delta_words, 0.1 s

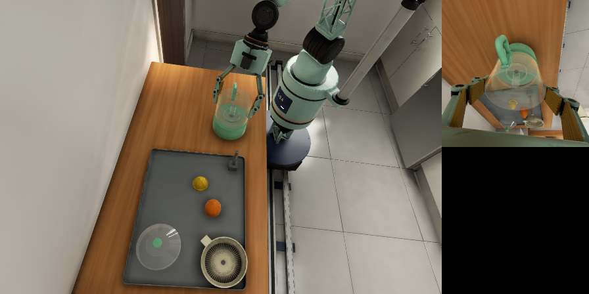R 129 759 660, -19 90 -40, 90 0 -43, 136. Base. Camera 903, 9 85 52, 99 -10 0

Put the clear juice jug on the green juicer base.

R left 1 down 5 tipaway 0 close 6 B500500500
